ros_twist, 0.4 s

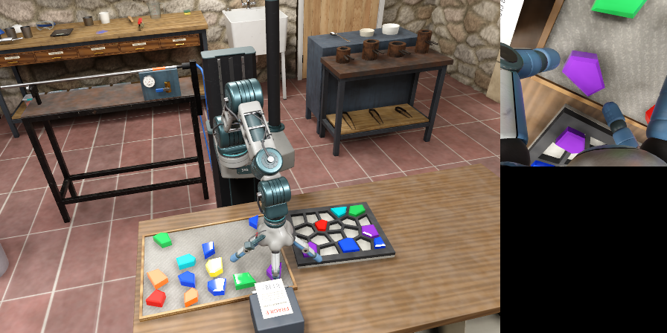R 629 -12 858, 0 0 -100, -97 25 0, 74, tips 0 -47 157, 124 0 138, 0 47 157, -124 0 138. Base. Camera 1409 -202 1729, -82 14 -55, 20 98 -5

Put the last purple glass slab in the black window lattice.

twist: {linear: {x: -0.003, y: -0.001, z: -0.050}, angular: {x: 0.00, y: 0.00, z: 0.00}}
gripper: {position: 0.064}
thumb: {thumb_x: 0.000, thumb_y: 0.014, thumb_z: 0.000}
index: {index_x: 0.000, index_y: 0.000, index_z: 0.000}
middle: {middle_x: 0.000, middle_y: -0.013, middle_z: 0.000}
ring: {ring_x: 0.000, ring_y: 0.000, ring_z: 0.000}
cmd_vel: {linear: {x: 0.000, y: 0.000}, angular: {z: 0.000}}
